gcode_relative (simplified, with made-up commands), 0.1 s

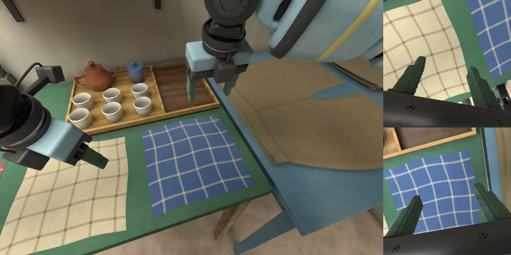R 547 -74 937, 20 5 -98, 21 -98 -1, 78. L 419 183 901, 22 -11 -97, -42 -91 1, 63. Base. Head -5 49. Camera 225 -6 1192, 65 -5 -76, -8 -100 0

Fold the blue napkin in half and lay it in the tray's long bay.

T1 G91 G1 X1.7 Y4.1 Z-5.1 A-0.1 B-0.4 C0.0 S70.1
T2 G91 G1 X-3.6 Y-15.9 Z-1.6 A0.1 B0.3 C3.3 S60.1
